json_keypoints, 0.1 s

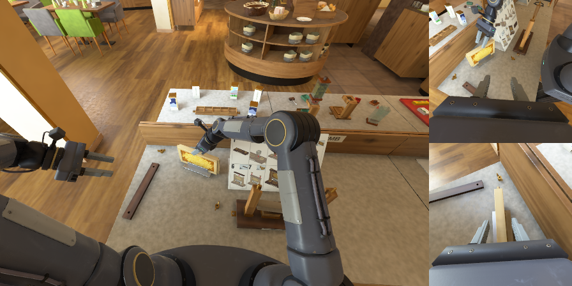R 584 125 938, 20 55 -81, 94 -35 -1, 50. L 347 365 1114, 28 -71 -64, -93 -37 0, 46. Base. Camera 51 7 1584, 66 4 -75, 6 -100 0
{"right": {"points": [561.0, 59.5, 1035.8, 551.7, 137.0, 938.2, 617.1, 112.9, 937.7]}, "left": {"points": [313.7, 450.3, 1191.4, 316.6, 352.7, 1114.2, 377.9, 376.8, 1114.2]}, "base": [0.0, 0.0, 0.000]}

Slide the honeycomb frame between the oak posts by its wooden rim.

{"right": {"points": [561.3, 63.5, 1015.4, 571.2, 133.9, 917.6, 599.0, 123.7, 917.6]}, "left": {"points": [313.6, 450.1, 1191.4, 316.6, 352.6, 1114.2, 377.8, 376.6, 1114.2]}}
